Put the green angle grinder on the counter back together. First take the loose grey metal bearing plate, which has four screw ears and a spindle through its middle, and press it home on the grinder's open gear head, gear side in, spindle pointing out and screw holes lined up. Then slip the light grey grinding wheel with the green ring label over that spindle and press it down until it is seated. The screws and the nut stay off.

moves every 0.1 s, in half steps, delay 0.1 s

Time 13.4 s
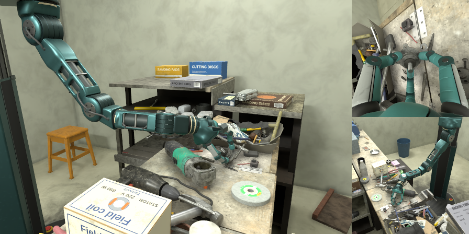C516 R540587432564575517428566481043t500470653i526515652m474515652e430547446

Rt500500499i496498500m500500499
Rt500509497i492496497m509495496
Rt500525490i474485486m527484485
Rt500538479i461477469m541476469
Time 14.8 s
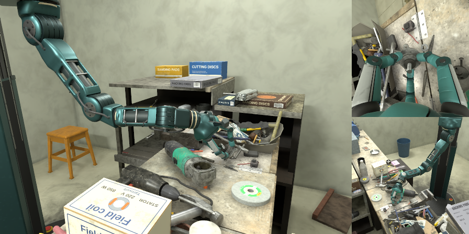C516 R540581432561578516425563479036t500471653i521512651m477513651e431546445

R480412469490494528500t500542474i460476466m543473464
R470428451489494533500i460476466m543473464
R459458433490494536500i460476466m543473464
R451480421488492537500t500542473i460476466m543473464
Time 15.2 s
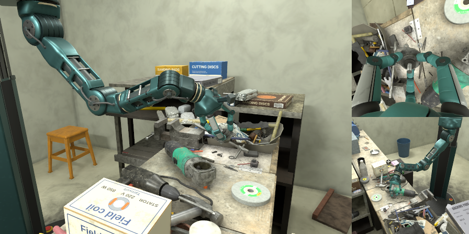C516 R536565425544589512415546473036t500471653i521512651m477513651e437539440

R448496418488492537500i460475466m543473464
R446502418488492535500i460475466m542473464
R446506420488492535500i460475466m542473464
R456504430490494530500i460475466m542473464
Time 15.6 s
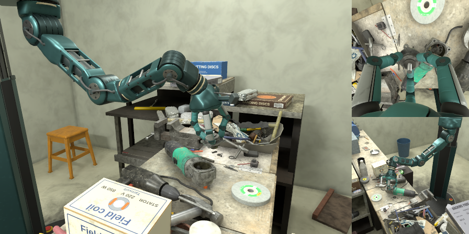C516 R524563408518598506408519465036t500471653i521512651m477513651e442528431

R467502447492496523500i460475466m542472464
R477500467494496514500i461475466m542472464
R490498486i461475466m542472464
Ri461475466m542472464
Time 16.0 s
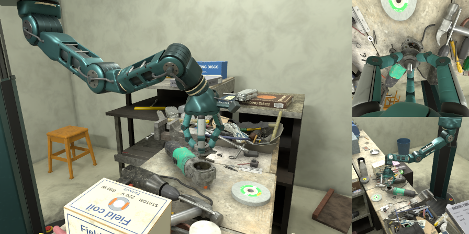C516 R516564396501600501408501461036t500471653i521512651m477513651e445519425

Ri461475467m542472465
Ri461475467m542472465
R502504501i461475467m542472465
R504514501502498501500i461475467m542472465
R504520501504496501500i461475467m542472465
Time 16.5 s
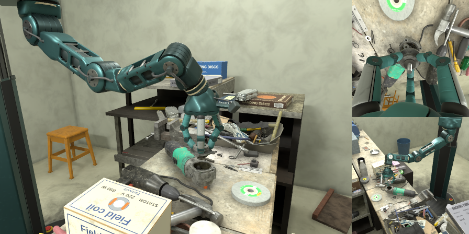C516 R516565396500600500408500461036t500471653i521512650m477513651e445518425

R504522499504496501500i461475467m542471465
R504520499i461475467m542471464
R502516499i461475467m542471464
R500514500i461475467m541471464
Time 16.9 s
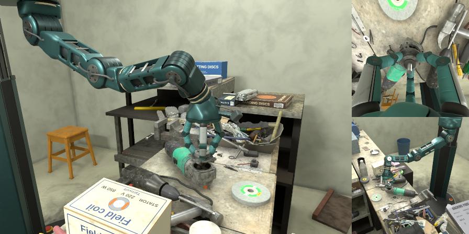C516 R517570396499600503409500459036t500471653i521512650m477513651e446515423

R500514500t500543472i461475467m541471464
R498514501i461475468m541471465
R500512500i462475468m541471465
R500510500i462475468m541471465
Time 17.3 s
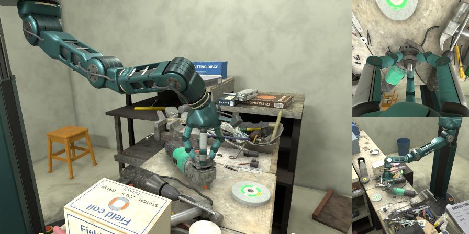C516 R517573396499600503409500459036t500471653i521512651m477513651e446515423

Ri462475468m541471465
Ri462475468m541471465
Ri462475469m541471465
Ri462475469m541471465
R500500500i462475469m541471465
R500504500i462475469m541471465
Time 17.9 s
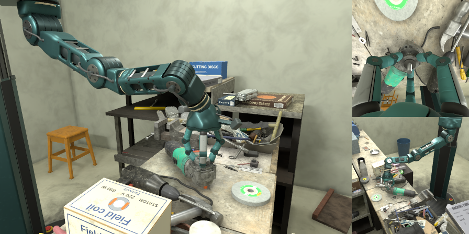C516 R517574395499600503409500459036t500472653i521512650m477513651e446515423

R500508500t500543471i462475469m541471465
R500514500i462475469m541470465
R500520500i463475469m541470464
R499526502t500543472i463475470m541470465
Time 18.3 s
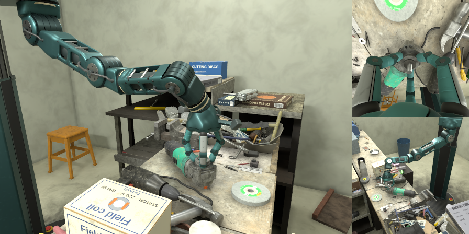C516 R517575395500600502409501459036t500472652i521512650m477513651e446515423

R497532503t500542473i463475470m541470465
R497538503i463475470m541470465
R497542505t500541475i459476465m544475464
R497544505501498504500
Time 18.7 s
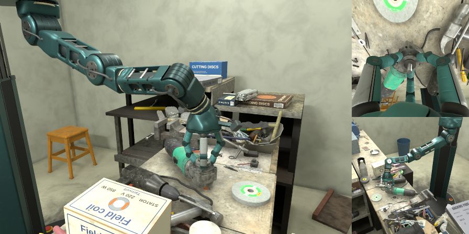C516 R517576395501600502409502459036t500472652i521512650m477513650e447513423

R496546507
hold
hold
R494542508
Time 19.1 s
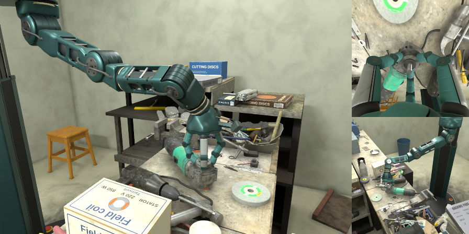C516 R517576394502600502409503459036t500472652i521512650m477513649e447511422

R494534508
R497524509
R496514507
R496506507
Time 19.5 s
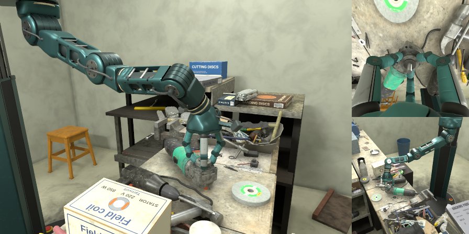C516 R517576395501600503409502458036t500472652i520512650m477513650e447512422

R497502505
R499500502
R499498502
R500496500
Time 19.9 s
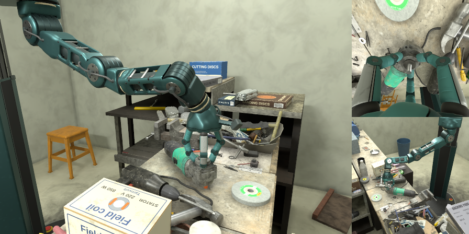C516 R517575396500600502409501458036t500472652i520512650m477513651e446515423

R500496500
hold
Ri460477467m545474463
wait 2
R500500500t500523490i477487487m526485486
Rt500499500i499500500m501500500
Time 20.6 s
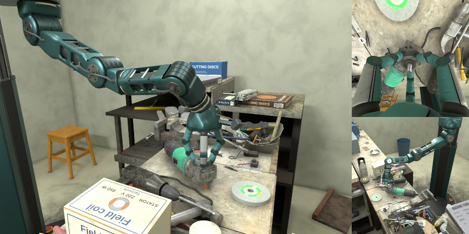C516 R517575396500600502409501458036t500472652i520512650m477513651e446515423

R500502500i500500501m499500500
Rt500498500i501500500
R501494502501502502500t500497500i501501500m500500499
R501480502502504506500t500497500i502501500m499500500
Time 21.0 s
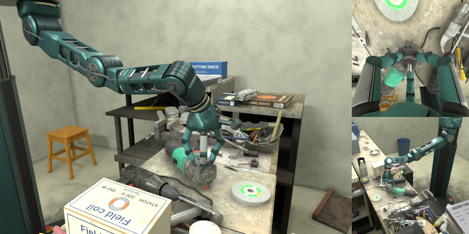C516 R517575395500600502409501458040t500471653i522512651m474515652e446514423

R502456499505508509500t500492500i509505501m493504500
R504434499505512511500t500488500i515509501m487508501
R511414496503520510500t500484500i518510501m484509501
R524404490499528504500t500483500i518510501m484509501
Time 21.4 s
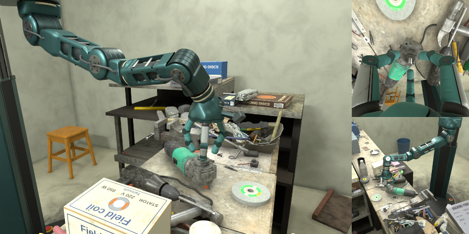C516 R517566395494600505407497463056t500462653i530517652m468518652e449507422

R545406482496536493500t500482500i517510501m484509500
R563420474490542482500t500482500i517510500m484509500
R577432470489544472500t500484500i515509500m485509500
R584438466489544464500
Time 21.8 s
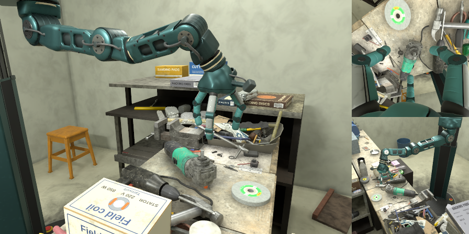C516 R526548392499600503401500487103t500440653i551530653m448530653e453494422

R584440466490544459500m495503499
R582442467491540457500
R570450470493532458500
R558460476495524464500
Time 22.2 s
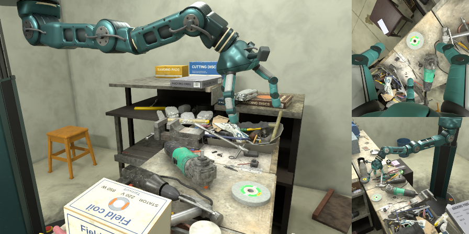C516 R544534385526596493405527517124t500430653i561535653m439535653e455490425

R541474483494516475500
R524482490497510482500
R511494496
hold
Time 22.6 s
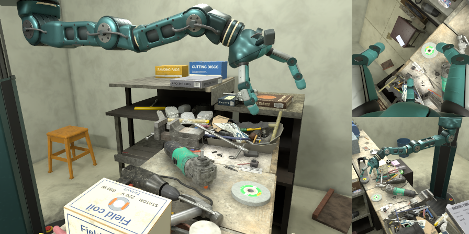C516 R553528381543589486416546528125t500430653i561535653m439535652e456489426

R500498500
hold
hold
R500502500
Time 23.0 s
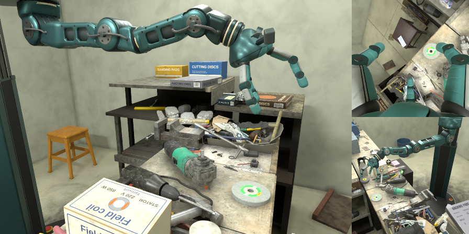C516 R554527380544588486416547529125t500430653i561535653m439535652e456489426

R500506500e499508502
R500514500e499520502
R500526500e499530502
R500536500e500538500
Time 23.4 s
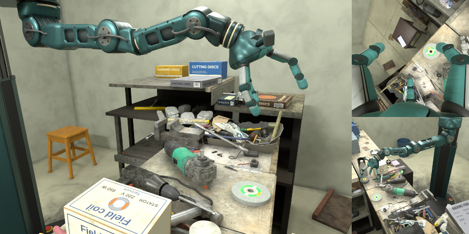C516 R554529380544588485416547529125t500430653i561535653m439535652e456491426

R500546500e500546500
R500554500e500552500
R500560500e501554502
R500558500e501554502
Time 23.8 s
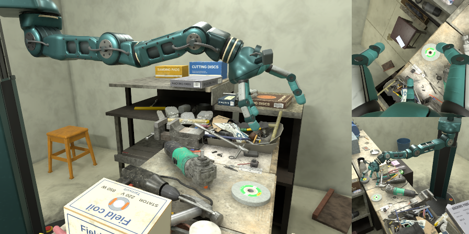C516 R554538380544588485416547529125t500430653i561535653m439535652e456500426

R500550500e501550502
R500546500e500548500
R500546500e500548500
R500546500e500546500
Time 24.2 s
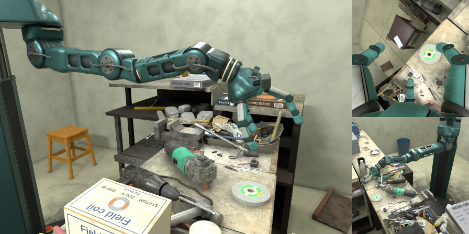C516 R554550380544588485416547529125t500430653i561535653m439535652e456511426

R500546500e501546502
R500548500e501548502
R500546500e501548502
R500546500e501548502
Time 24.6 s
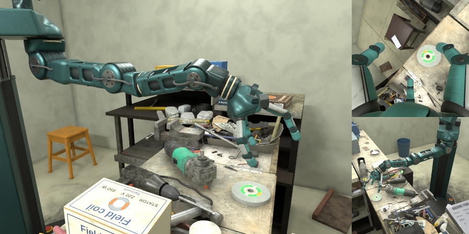C516 R554560380544588485416547529125t500430653i561535653m439535652e456521426

R500546500e500548500
R500546500e500548500
R500546500e501546502
R500546500e501546502
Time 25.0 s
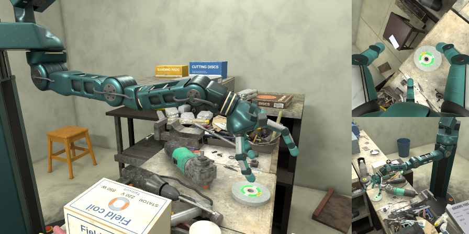C516 R554570380544588485416547529125t500430653i561535653m439535652e456531426

R500542500e501546502
R500534500e501544502
R500522500e499530502
R500510500
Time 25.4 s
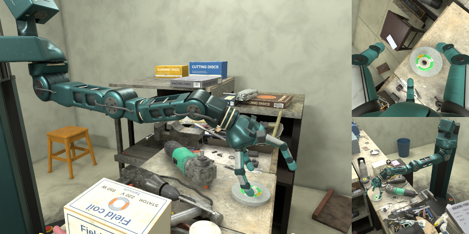C516 R554579380544588485416547529125t500430653i561535653m439535652e456540426

hold
hold
hold
hold
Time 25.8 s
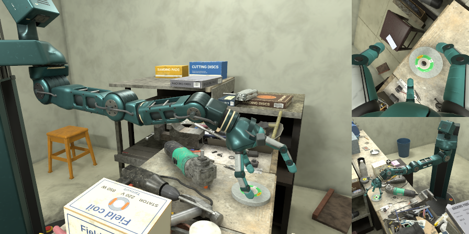C516 R554580380544588486416547529125t500430653i561535653m439535652e456541426

R501504502
R499514502
R497524505498502499500
R499528504
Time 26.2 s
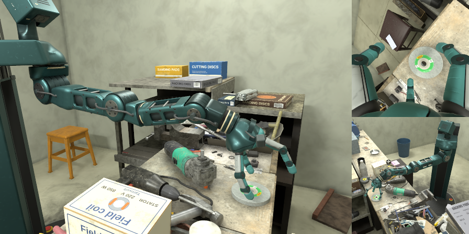C516 R554581381544588486416547529125t500430653i561535653m439535652e456542426

R499528504500500500500
R500522500
R498520499
R500510500
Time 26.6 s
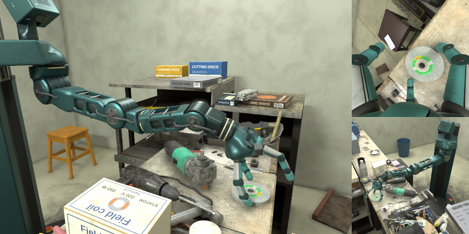C516 R554586381544588485417547529125t500430653i561535653m439535652e455548427

hold
hold
R500502500i501500499
hold
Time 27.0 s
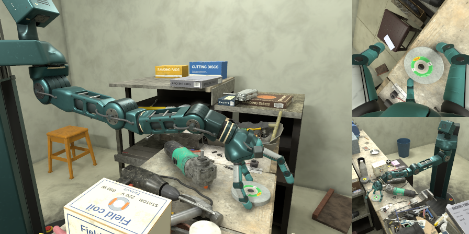C516 R554587381545588484417547528125t500430653i561535653m439535652e455548427

hold
R500500500
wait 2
Ri485492501m519489501
Ri475485501m525486501
Ri485491504m513493503
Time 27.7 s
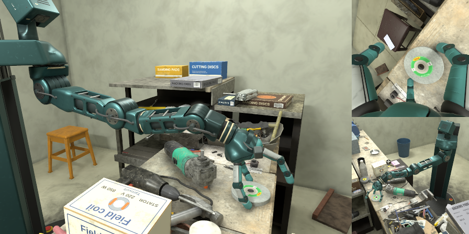C516 R554588381545588485417547529120t500430653i559534652m442533653e455548427

Ri475486499m514492499
Rm524486499
Ri477487498
Ri479488498m527484499
